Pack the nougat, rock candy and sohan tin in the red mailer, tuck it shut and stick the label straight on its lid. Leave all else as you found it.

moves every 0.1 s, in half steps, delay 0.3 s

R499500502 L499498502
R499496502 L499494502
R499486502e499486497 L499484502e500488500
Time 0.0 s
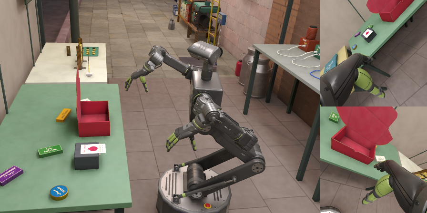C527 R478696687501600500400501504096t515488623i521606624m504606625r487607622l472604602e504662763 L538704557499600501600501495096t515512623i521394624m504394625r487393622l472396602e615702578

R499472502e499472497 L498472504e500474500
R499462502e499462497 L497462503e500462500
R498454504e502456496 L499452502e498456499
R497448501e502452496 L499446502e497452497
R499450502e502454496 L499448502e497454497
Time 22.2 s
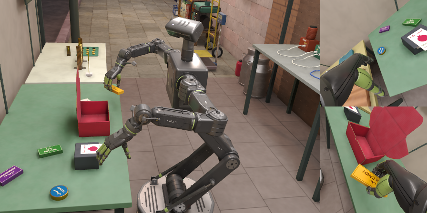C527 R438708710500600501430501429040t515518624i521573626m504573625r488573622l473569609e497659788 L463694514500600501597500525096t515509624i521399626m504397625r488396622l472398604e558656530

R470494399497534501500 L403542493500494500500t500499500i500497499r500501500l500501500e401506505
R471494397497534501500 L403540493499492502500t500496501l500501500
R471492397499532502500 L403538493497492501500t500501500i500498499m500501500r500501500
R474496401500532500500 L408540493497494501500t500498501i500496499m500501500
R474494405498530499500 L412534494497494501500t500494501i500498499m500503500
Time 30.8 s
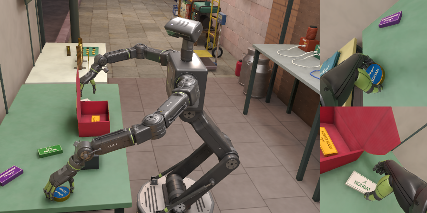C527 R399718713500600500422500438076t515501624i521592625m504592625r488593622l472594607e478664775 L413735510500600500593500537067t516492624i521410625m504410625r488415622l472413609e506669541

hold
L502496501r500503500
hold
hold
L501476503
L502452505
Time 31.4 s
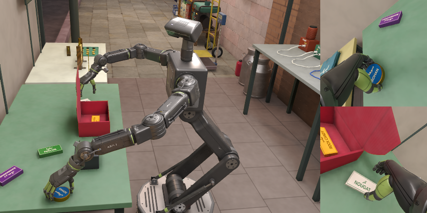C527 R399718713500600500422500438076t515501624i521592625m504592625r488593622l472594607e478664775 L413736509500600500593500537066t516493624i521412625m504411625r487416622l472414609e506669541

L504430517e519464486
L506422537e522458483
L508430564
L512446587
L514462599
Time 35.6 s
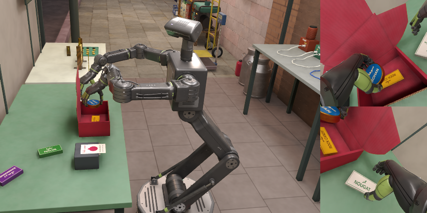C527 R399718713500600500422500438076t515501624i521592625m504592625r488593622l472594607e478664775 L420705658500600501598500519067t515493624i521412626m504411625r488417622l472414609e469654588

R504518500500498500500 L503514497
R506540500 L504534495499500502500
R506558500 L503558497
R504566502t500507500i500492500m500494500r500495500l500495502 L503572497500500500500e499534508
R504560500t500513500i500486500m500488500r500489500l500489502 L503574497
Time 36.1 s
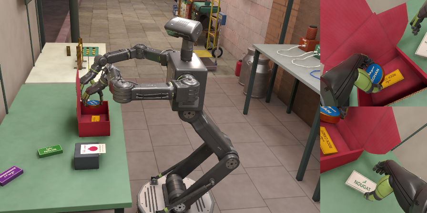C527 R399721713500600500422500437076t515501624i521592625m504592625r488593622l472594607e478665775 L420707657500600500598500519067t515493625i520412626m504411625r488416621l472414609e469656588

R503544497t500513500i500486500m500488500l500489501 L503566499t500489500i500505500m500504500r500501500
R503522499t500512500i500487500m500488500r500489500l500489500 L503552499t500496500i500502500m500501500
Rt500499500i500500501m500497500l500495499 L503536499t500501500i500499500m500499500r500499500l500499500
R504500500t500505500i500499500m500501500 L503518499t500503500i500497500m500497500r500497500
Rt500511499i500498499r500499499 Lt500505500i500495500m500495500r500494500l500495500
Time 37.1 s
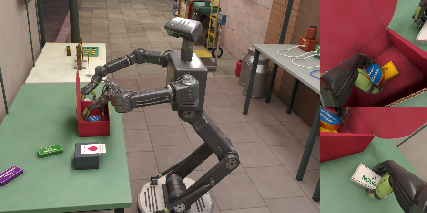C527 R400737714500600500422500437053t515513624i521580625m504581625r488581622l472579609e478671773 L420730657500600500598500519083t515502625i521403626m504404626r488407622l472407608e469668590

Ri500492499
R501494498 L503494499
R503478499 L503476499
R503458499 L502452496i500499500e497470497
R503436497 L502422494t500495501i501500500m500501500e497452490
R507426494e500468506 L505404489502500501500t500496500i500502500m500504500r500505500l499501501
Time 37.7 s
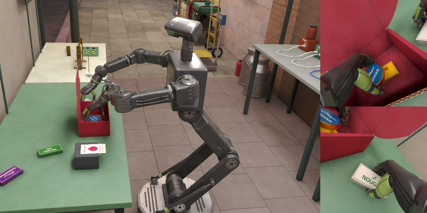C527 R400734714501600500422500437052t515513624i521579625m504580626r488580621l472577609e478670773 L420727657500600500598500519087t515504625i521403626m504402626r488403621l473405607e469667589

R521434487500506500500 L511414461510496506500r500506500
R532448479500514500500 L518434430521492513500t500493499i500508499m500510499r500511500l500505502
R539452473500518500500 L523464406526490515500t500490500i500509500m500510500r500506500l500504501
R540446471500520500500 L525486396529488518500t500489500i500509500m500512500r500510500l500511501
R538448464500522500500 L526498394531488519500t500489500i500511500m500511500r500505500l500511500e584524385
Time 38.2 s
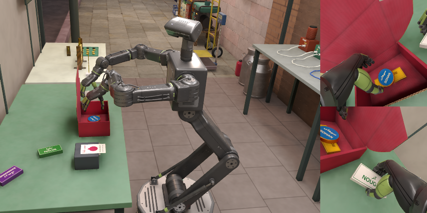C527 R404720712500600500419500441052t516513624i521579625m504580626r488580621l472577609e480663776 L421707650495600508597504522077t515499625i521406626m504407625r488409621l472407608e473657577

R536456454500522500500e489488491 L526498398529488518500t500490500i500510500m500509500r500510500l500509499
R533464434500520500500e471486475 L526496398529488518500t500490500i500510500m500511500r500512500l500509499
R529468413500520500500t499513498m501497499e451486452 L524494400529490518500t500491500i500512500m500509500r500512500l500506500
R529484402501520498500e440496435 L520496409526490515500t500491500i500506500m500505500r500510500l500506500
R524486398500518500500e440500426 L509484424523492514500t500497500i500507500m500505500r500505500l500505500
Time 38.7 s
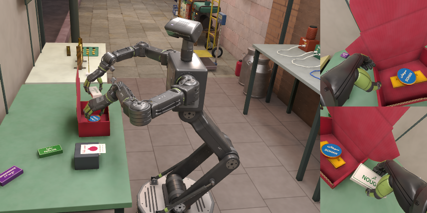C527 R413707700499600500409499458052t516513624i521579625m504580626r488580621l472577609e478659775 L427705622474591533593513535045t515483625i521422626m504424625r488422621l472422609e497662546

R520494398498516499500e442500420 L486472440521492513500t500496500
R517498401498514499500e447498413 L459458451523490514500t500498499i500505499m500502500
R513502404500512500500e453500409 L440448456526488515500t500492498i500506498m500502499
R512500408499510502500 L434442456527488518500t500499500i500501500m500501500
R511504427500508500500 L445456465522490515500
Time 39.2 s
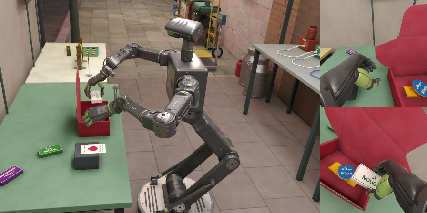C527 R419706672500600500404500474052t515513624i521579625m504580625r488580621l472577609e462659755 L424699603459577549587516547028t515475625i521432626m504432625r488432621l472430609e518663534

R508500449500506500500 L462466476515494510500i500497501
R505498476 L482480491
Rt501513499m500497499 L497490501501498503500
L502496505
hold
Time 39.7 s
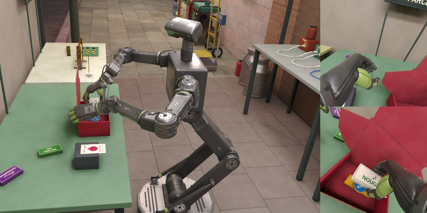C527 R421706654500600501402500480052t515513624i521579625m504580625r488580621l472577609e456660737 L411688594448562559582516555026t515474625i521433626m504433625r488432621l472430609e518663534

Lm500499500
hold
R503496503 L503498503
R504496506 L502498505
R504496506
hold
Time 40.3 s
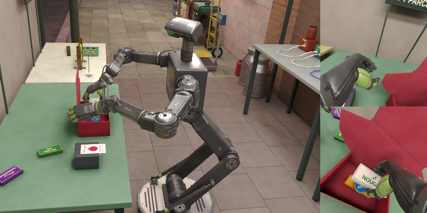C527 R421706655500600500402500480052t515513624i521579625m504580625r488580621l472577609e456660737 L411688595447562558581517556026t515474625i521433626m504432625r488432621l472430609e518663535

hold
L501498503
R500498500 L499498502
R498498499500502500500 L497498501 B498498501
R494496498 L494498500 B496496502
R494496498 L492496499500502500500 B495495503
R492496499 L490494498 B494495503
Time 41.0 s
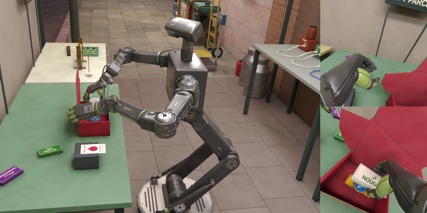C527 R421706655500600500402500481052t515513624i521579625m504580625r488580621l472577609e456660737 L410688595447562558581517556026t515474625i521433626m504432625r488432621l472430609e517663535

R487498495500502500500 L485496494 B492494504
R484496491 L481498492500502500500 B491493504
R484496491497502501500 L480498492 B490492505
R483496493497502501500 L477496493499502502500 B490491505
R481498492500502500500 L475496492499502502500 B489490506
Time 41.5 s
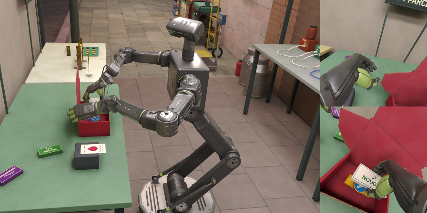C527 R421706655500600501402501481052t515513624i521579625m504580625r488580621l472577609e457660737 L410688595447562558581516556027t515474625i521433626m504432625r488432621l472430609e520663539

R480498492500502500500 L475498492500502500500 B488490506
R480496490499504502500e497492481 L476498490500502500500 B488490506
R480496490 L476496490 B488489506
R479496489500502500500 L474496489500502500500 B488489506
R480496492500502500500 L475498492 B488490506
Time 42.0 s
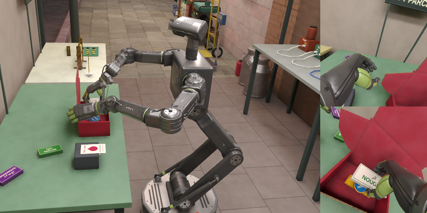C527 R421706655500600500402500481052t515513624i521579625m504580625r488580621l472577609e461659737 L410688595447562559581516556027t515474625i521433626m504432625r488432621l472430609e524663546

R481496492 L475496492499502502500 B489491505
R483498489499502502500 L478498491 B490491505
R484498491 L480498492500502500500 B491492505
R485498494500502500500t502514499m499497500r500499501 L481498492 B491493505
R487496495 L484496496 B492493504
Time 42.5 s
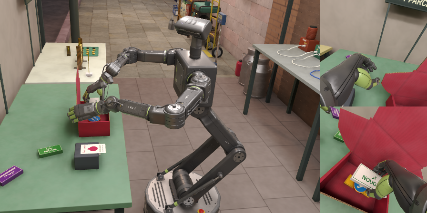C527 R421706655500600500402500480052t515513624i521579625m504580625r488580621l472577609e464659736 L410688595447561559581517556027t515474625i521433626m504432625r488432621l472430609e528662554

R491496496500502500500 L490496498500502500500e489488506 B494494503
R494496500 L492496499e491488505 B495496502
R494498498 L493498497e490492504 B496497501
Rt500513498r500498500
L502496501 B499499501
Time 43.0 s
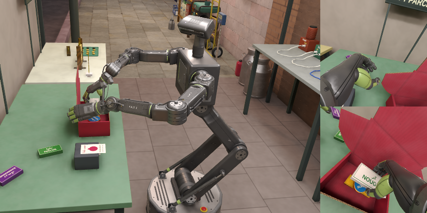C527 R421706655500600500402500481052t516513625i521580625m503580625r488580622l472577609e467658736 L411688595447561559581517556027t515474625i521433626m504432625r488432621l472430609e529659559

R499492502
hold
hold
Rt499513499
hold
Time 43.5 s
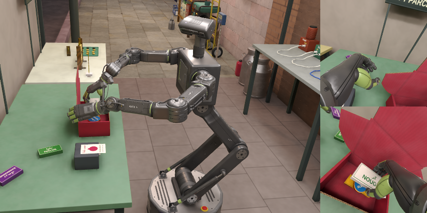C527 R422706655500600500402500480052t516513624i521580625m503580625r488580622l472577609e467659735 L411688595447561559581516556027t515474625i521433626m504432625r488432621l472430609e530659560

hold
R501510503
R499528502
R499548502
R501558503
R504558502
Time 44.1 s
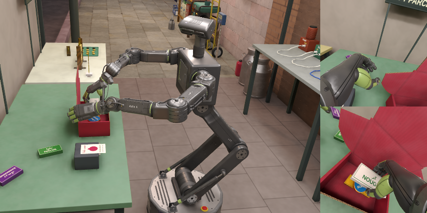C527 R421709655500600500402500480052t515513625i521580625m503580626r488580622l472577609e467661735 L411688595447561559581516556027t515474625i521433626m504432625r488432621l472430609e530659560

R504552502t499510499i500494499m500497499
R501540503t500503500i500498500m500499500r500499500
R501528503t500499500i500501500m500501500r500501500l500501500e502508496
R501514503t500497500i500503500m500504500r500504500l500504500e500504494
Rt500496500i500505500m500506500r500506500l500506500e501502498
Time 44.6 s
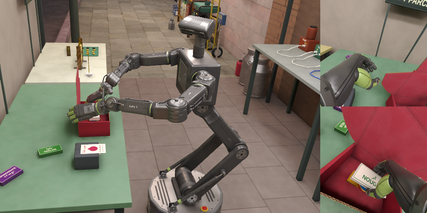C527 R421723655500600500402500480052t515513625i521580625m503580625r488580622l472577609e468669735 L411688595447561559581516556027t515474625i521433626m504432625r488432621l472430609e530659560

Rt500492500i500510500m500508500r500509499l500514499
Ri500507500
Rt500496500m501503500l500508500
hold
R502486501
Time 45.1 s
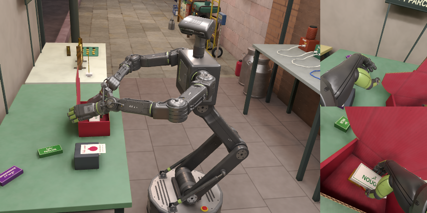C527 R421727655500600500402500480067t515506625i521588625m503587626r487588622l472587609e468670735 L411688595447561559581516556027t515474625i521433626m504432625r488432621l472430609e530659560

R504466502t500501500
R501442507498502499500t500502500i500498500m500499500r500498500l500498501e498468510
R500420517496502500500t500506500i500496500m500498499e496456520
R498424542488504504500t500509500i500495500m500495500r500495500l500493501
R498458575477508504500t500504500i500495500m500495500r500495500l501495500
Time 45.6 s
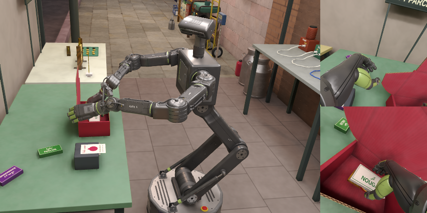C527 R421722655500600500402500481070t515504625i521589625m504589626r487590622l472592608e468666736 L411688595447561559581516556027t515474625i521433626m504432625r488432621l472430609e530658560

R492484598468512504500t500510500i500488500m500488500r500488500l500489500
R489500606465512505500t499500500i500496500m500495500r500494500l500496500
R486502602467510506500t500504500i500498500m500499500r500495500l500496500e543524617
R483494599467510506500t500502500i500496500m500496500r500496500l500496500e549516607
R479484595467512506500t500510500i500488500m500488500r500489500l500489500e552508595
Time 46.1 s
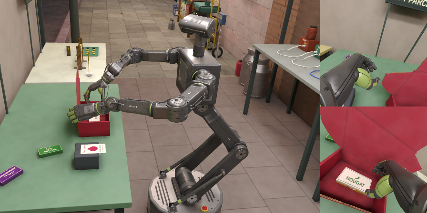C527 R419710674495597478401492490049t515514625i521578625m504578625r488579622l472580609e472666762 L411688596447561559581516556027t515474625i521433626m504432625r488432621l472430609e530658560

R473476588469512507500t500511500
R471470577472510506500t500503500i500499500m500499500r500495500l500496500
R474472563477506504500t500508498i500497499m500499499r500498500l500498500
R469468554479506504500t500502499i500498500m500499500r500499500
R457460554474510505500t500507498i500494499m500495499
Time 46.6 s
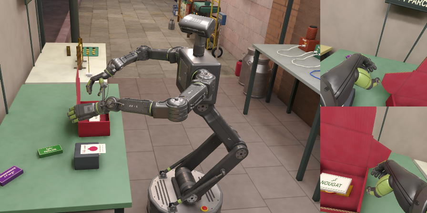C527 R412706696486587453401486502031t515522625i521569625m504569625r488569622l472571610e485668786 L411688595447561559581516556027t515474625i521433626m504432625r488432621l472430609e530658560

R446454547469512507500t501509498i500494499m500495499
R437452533467512506500t500500501i500501500m500499500
R440460514472510506500t500500501i500500501
R451468499479508504500t499495502i500503501e480500479
R468480493488504504500
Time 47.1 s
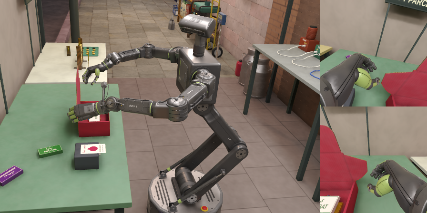C527 R400695710478572434402484515019t516531623i521564624m504566624r488568622l472570610e490668791 L411688595447561559581516556027t515474625i521433626m504432625r488432621l472430609e530658560

R489488495495502502500
hold
R504498502
hold
R503500493r500499500 L501498507t500499500i500501500m500501500r500501500
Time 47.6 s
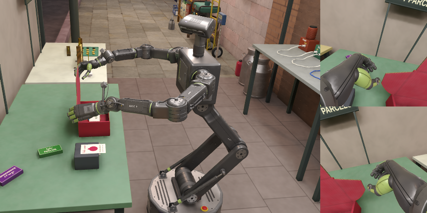C527 R390689709473562426404484522026t515526625i521567625m504567625r488568622l472570610e487668788 L410688595447561559581516556027t515474625i521433626m504432625r488432621l472430609e530658560

R506498479 L499496519
R509498463t500501500i500499500m500499500l500499500 L496496535t500496499i500503499r500502500l500502500
R511498451r500499500 L495494550t500499500i500501500m500501500
R512498449t500506500i500495500m500496500r500495500l500494500 L497496550t500495500i500505500m500505500r500504500l500505500
R511498457t500506500i500495500m500496500 L499496540r500505500l500505500
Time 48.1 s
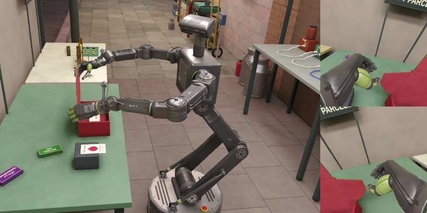C527 R391689706473562426404484522026t515526625i521567625m504567625r488567622l472570610e486670786 L410688598447561559581516556025t515473625i521433626m504433625r488433621l472430609e528659561

R509498473t500506500i500495500m500496500r500495500l501494500 L500496526t500496500i500505500m500505500l500505500
Rt500505500i500495500m500496500r500495500l501494500 Lt500495500i500506500m500505500r500505500l500505500
Rt500505500i500495500m500496500r500495500l500494500 L501498503i500506500m500505500r500505500l500504500
R502498501t500505500i500495500m500496500r500495500l500494500 L502498501t500496500i500506500m500505500l500505500
Rt500506500i500494500m500496500r500495500l500494500 Lt500495500i500506500m500505500r500505500l500505500
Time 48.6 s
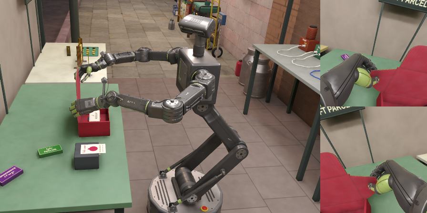C527 R393689696473562426404484522013t515533625i521561625m504562625r488561622l473562610e483672782 L409687608447562558581516556013t515467624i521440626m504439625r488439621l472437609e525662563

Rt500506500i500494500m500496500r500497500l500495500 Lt500495500i500506500m500505500r500505500l500505500
Rt500500499i500494499m500495500r500500499 Lt499500500m500505500r500499500l500505500
Ri500498499m500495500 Lt500496498m500501499r500501499l501507500
R509498499t500507498i500497499m500500499r500499499l500497500 L507498503t501490496i499506497m500500499r500501499
R517498500t501514497i500496499m500501499 L517498507t502483494i499508496m500500498
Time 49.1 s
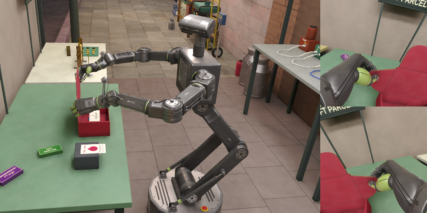C527 R393689696473562426404483522003t515538626i521554626m504557625r487557622l472554610e483672782 L409687608447562558581517556002t515463625i521447626m504446626r488444622l472444609e525662563

R529498499497504501500t502518495i499493498m500500499r500499500 L525500512502496501500t501486496i499506497l500501500
R538500496494514500500t502517494i499491496m500496498r501498499 L534498518504486502500m500503499e513516495
R542500491492522499500i499489496m500495498r501497499 L536498523507478503500i500508497m500504499r500503499e510524497
R541500484489526500500t502514495 L532498528510474506500t502489496i500509496e500530504
R539502479487530501500 L529500535510472506500m500505498
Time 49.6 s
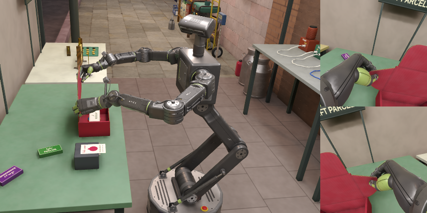C527 R397689696471561426404484525000t515541625i521554626m504557625r487558622l472551610e485674784 L412688610446561557580516558000t515460624i520447626m504445625r487443622l473450609e528664561

R538500476486530503500t504512496i498488495e494534472 L525498540510470506500i499510496
R537502472488530504500e489532463 L524500542512470507500t503490497i499511496
R536502469488530502500 L522500546511470509500
R536504465487530501500 L520500547510470508500
R536506460488530504500 L517502552510470508500t502489496m500501500
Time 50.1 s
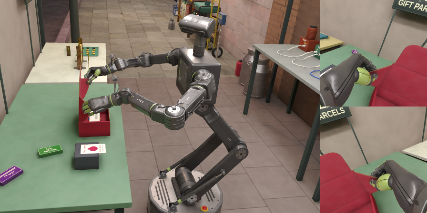C527 R406690693451553432415487551000t514542624i521556627m504555625r488555621l472551610e485683779 L420688615429554545560513579000t515459623i521445626m504446625r487446621l472450609e526672564

R533506455490526504500t502513495i500487495m500499500 L514502555510474508500
R529506456490522503500 L510502554508480507500e453522552
R521506463493514501500 L505502545505488504500
R514504477t498511496 L502500531t498490496m501503498
hold
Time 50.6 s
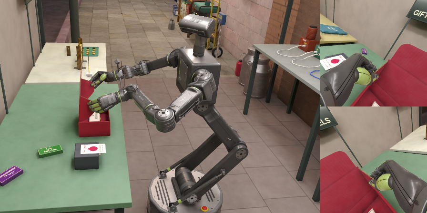C527 R414691684430545444435492575000t518542624i522560627m504555625r488555621l472551610e482693763 L424689626414545525532509594002t518460624i521441627m504445626r487446621l472450609e515680576

R505500489 Lt497491496m501505497
Rt496511496
R512506492502494501500e500496504 L507504514499506502500t496491497
R525516493505492504500t496510496 L522514515497506503500
R536528497506492507500t496509497 L534526516494506504500t496492498i499516495m500504499
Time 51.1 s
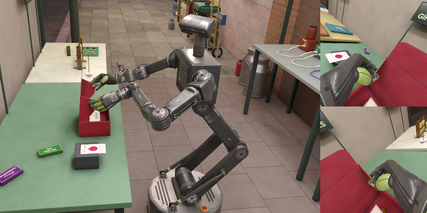C527 R415691682428544447438492578002t518542624i522561628m504556625r488555621l472551610e481695759 L424690629413544522529508595004t518461624i521439628m504444626r487446621l472450609e512681579

R542540502506494507500m501498499 L541538515492506503500m500503499e523538496
R541546506506494507500 L545546512492506503500m500502499e529544497
R537550509507494505500t500510496m500499499 L541550506492504503500e532542496
R530548512507494505500 L533548503492504503500t500491497e536542497
R524544510505496504500 L528544501492504503500t500493497m500502499e534538497
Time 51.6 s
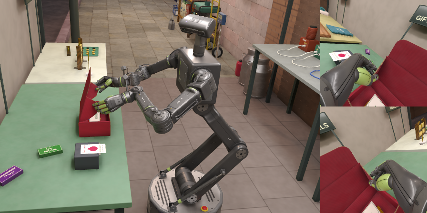C527 R423699684426541447437485576003t515540625i523561628m504555625r488555621l472551610e485699764 L433697630412542520529515595004t515462624i521439628m504446625r487446621l472450609e517688578

R517532507503496503500 L520532499495504502500t500496499i500508498m500501500
L512516503t499500500i500499500m500499500
L507504503t500502500i500496500m500496500r500498500l500498500
Lt500504500i499494500m500494500r500495500l500495500
L504500502t500502500i500499500m500498501r500498500l500498500
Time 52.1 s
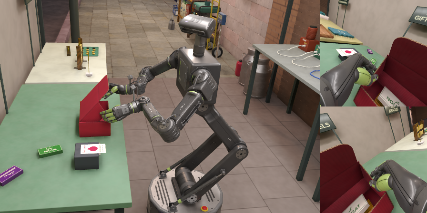C527 R427708687425540447437480575002t515539624i522558627m504554624r488555621l472551610e490702768 L439706629410540519529520594003t515462624i521441627m504448624r487446621l472450609e524696577

L504500500t500503500i500498500m500498501r500497500l500497500
L513496495498502499500t500511500i500490498m500489500r500490500l500486500
L528490490495504496500t500512500i500491498m500487500l500482500
Rt501511497 L533474488491510490500i500494498r500489501
L528450490485516483500l500491500
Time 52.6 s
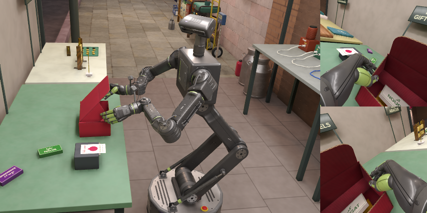C527 R427708687425540447437480575002t515539625i522558627m504554624r488555621l472551610e490702768 L440707629411541520531521593014t515467624i521435627m504441625r487441621l472444609e525696576

L521432491480520479500i500501500e502436464
L518430492479520478500i500501500e502432464
L518432492479520478500t500493500i500505500m500505500r500505500l500505500e505436467
L519434495479520476500t500494500i500506500e502436475
L516432498479520476500i500506500r500505500
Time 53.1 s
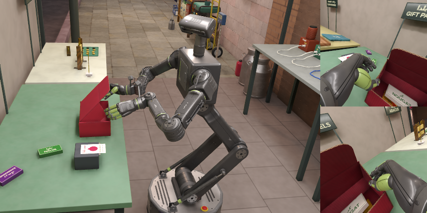C527 R428708687425540447437480575002t516539625i522558627m504554624r488555621l472551610e490702768 L447696626421555525545527585032t515477624i521429626m504430625r487430622l472427609e528683567

L512434503480520479500t500496500i500506500m500505500r500505500l501506500
L511438511480522479500t500496500i500506500m500505500r500505500l500505500
L506438517479522476500i500506500m500505500r500505500l500505500
L500442526479520476500t500496500i500506500m500505500r500505500l500505500
L496448535480520479500t500496500m500505500r500504500e458444524
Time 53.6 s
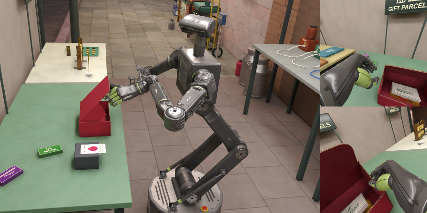C527 R428708687425540447437480575002t516539625i522558627m504554624r488555621l472551610e490702768 L452679626439575526566530569018t515470624i521437626m504436625r487436622l472435609e527667562

L491456544482520480500t500496500e449450535
L485462552480520479500t500497499i500503499m500501500e444456548
L482472560479520478500t501493498i500504498m500502499e439458559
L477482566479520478500t500499500i500500499m499500500e441460565
L473490571480520479500i500498501e442468574
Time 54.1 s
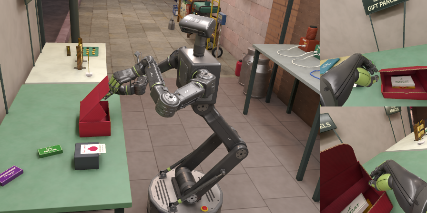C527 R428708687425540447437480575002t516539625i522558627m504554624r488555621l472551610e490702768 L451666635462590521584525548006t515464624i521443626m504444625r487443622l472441609e514653571

L471498577480520479500m500499500e447468578
L473502571482518482500i500499501
L478502560485516485500
L487502538491510490500
L496500516497504497500
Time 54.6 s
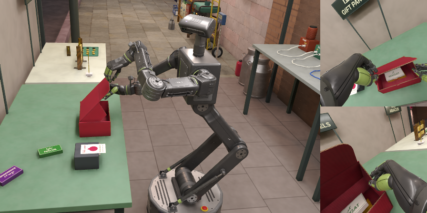C527 R428708687425540447436480575002t516539625i522558627m504554624r488555621l472551610e490702768 L445663654485599507596513526004t515463624i521443626m504444625r487443622l472441609e499644591

hold
hold
hold
hold
L502498496
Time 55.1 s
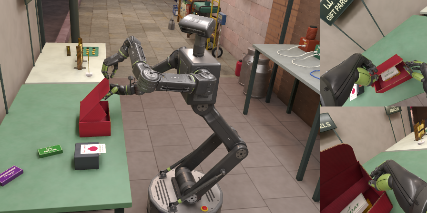C527 R428708687425540447436480575002t517539625i522558627m504554624r488555621l472551610e490702768 L442664661492600502598508520004t515463624i521443626m504443625r487443622l472441609e497642597

L502498494
hold
hold
hold
L494514498
L489530495
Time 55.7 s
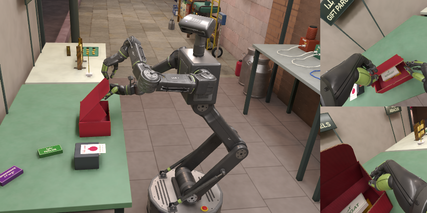C527 R428708687425540447436480575002t517539625i522558627m504554624r488555621l472551610e490702768 L442664661492600502598508520004t515463624i521443626m504443625r487443622l472441609e497642596

L497540497
L513542501500500504500
L526544504498500510500
L535548505496500516500
L533556505495500522500m500501501
